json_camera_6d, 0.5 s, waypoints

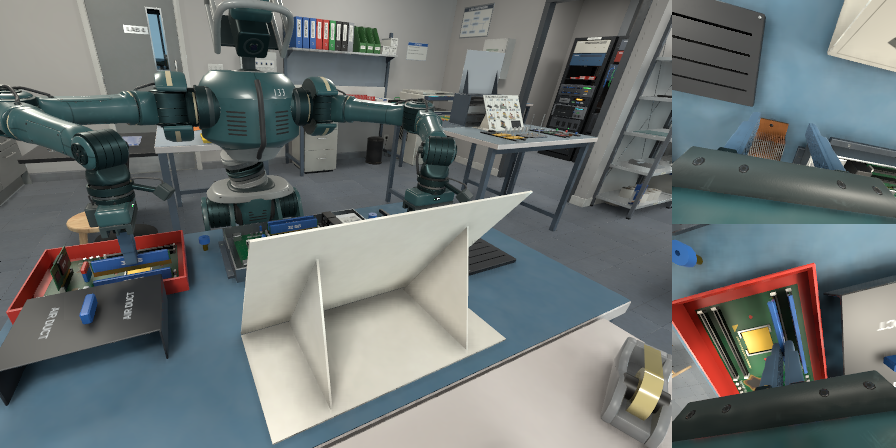R -399 63 622, -5 89 45, 43 43 -80, 5. L 211 28 785, -5 89 45, -90 15 -40, 63. Base. Camera 419, 5 -89 -44
{"right": {"position": [-0.399, 0.063, 0.622], "rotation": [0.904, -0.152, 0.401, 0.425, 0.428, -0.797], "gripper": 0.005}, "left": {"position": [0.211, 0.028, 0.785], "rotation": [0.426, 0.430, -0.796, -0.903, 0.149, -0.403], "gripper": 0.063}, "base": [0.000, 0.000, 0.000]}

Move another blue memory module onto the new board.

{"right": {"position": [-0.348, 0.019, 0.622], "rotation": [0.904, -0.151, 0.401, 0.425, 0.431, -0.796], "gripper": 0.000}, "left": {"position": [0.211, 0.028, 0.785], "rotation": [0.426, 0.430, -0.796, -0.903, 0.149, -0.403], "gripper": 0.063}, "base": [0.000, 0.000, 0.000]}
